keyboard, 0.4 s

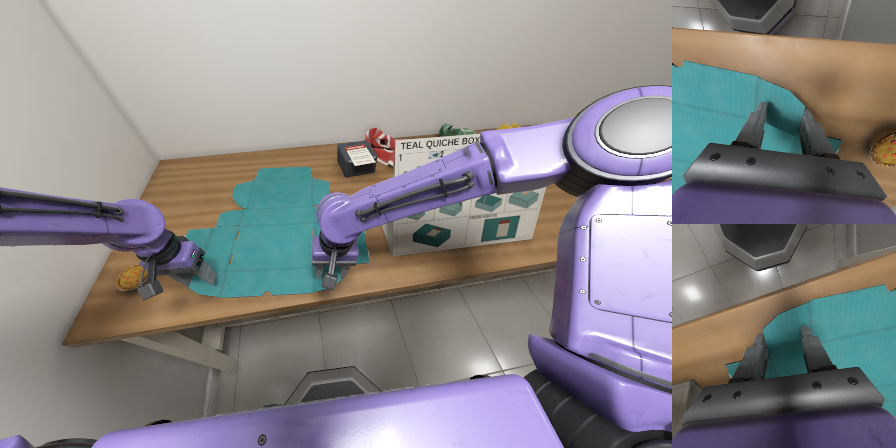R -12 509 257, -9 100 -1, -99 -9 -5, 47. L -332 508 239, 9 100 0, -99 9 -6, 47. Base. Camera 542, 0 78 63, 100 0 0

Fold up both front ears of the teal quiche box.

R> a35 r28 s2 j1 x14 L> d34 r29 w2 l1 x13
